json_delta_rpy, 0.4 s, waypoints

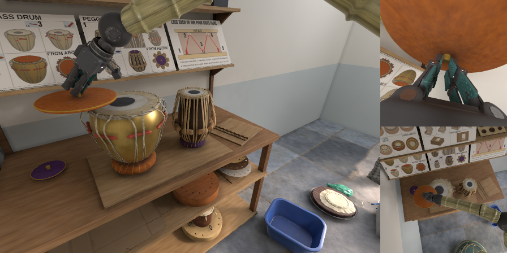R 1057 -103 411, 67 24 -70, -34 94 0, 16. Base. Camera 471 278 581, 38 -80 -46, -90 -43 1

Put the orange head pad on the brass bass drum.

{"arm": {"position": {"x": -34.1, "y": -121.0, "z": -5.8}, "rotation": {"roll": 0.0, "pitch": 0.2, "yaw": 0.0}, "grip": 0.00}}
